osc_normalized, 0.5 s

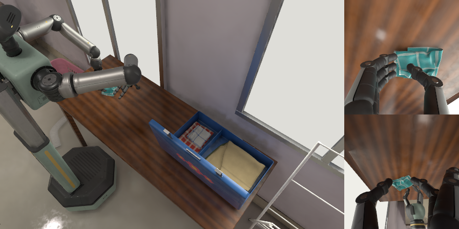R 517 -175 170, -1 31 -95, -100 0 1, 40, tips 0 -30 145, 23 98 133, 0 28 146, -23 99 132. L 468 52 58, -1 -1 -100, 93 37 -2, 22, tips 0 21 145, 23 -19 147, 0 -19 146, -23 -19 147. Base. Camera -194 -1165 1452, 46 39 -80, 64 -76 0

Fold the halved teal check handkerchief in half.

[0.000, 0.000, 0.000, 0.000, 0.000, 0.000, 0.36, 0.000, 0.000, 0.000, 0.000, 0.000, 0.000, 0.000, 0.000, 0.000, 0.000, 0.000, 0.000, 0.008, -0.012, -0.152, -0.024, -0.019, 0.020, 0.64, 0.000, 0.000, 0.000, 0.000, 0.000, 0.000, 0.000, 0.000, 0.000, 0.000, 0.000, 0.000, 0.000, 0.000, 0.000]
